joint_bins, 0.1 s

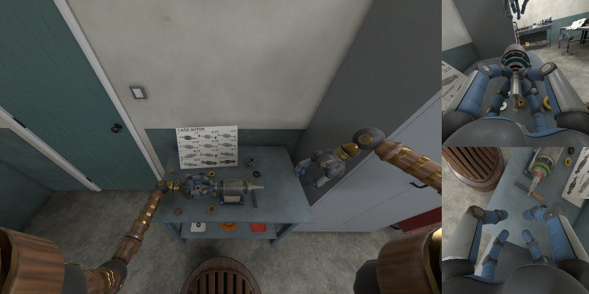R joints 92 81 -96 120 101 -78 43, 494 -399 285, 1 42 -91, 96 -25 -11, 52, tips 0 -36 179, 35 0 179, 0 36 179, -36 0 179. L joints 84 21 -96 84 112 -81 26, 538 57 113, 0 -100 0, -83 0 55, 20, tips 0 21 175, 22 1 176, 1 -19 175, -21 0 176. Torso joints 469. Base. Head 0 46. Camera 114 -2 894, 69 0 -72, 0 -100 0

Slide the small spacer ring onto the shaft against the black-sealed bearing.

128 128 128 128 128 128 128 67 128 128 128 128 128 128 128 128 128 128 128 128 128 128 128 128 128 128 128 7 128 129 129 130 128 129 128 126 129 126 128 129 128 128 128 128 128 128
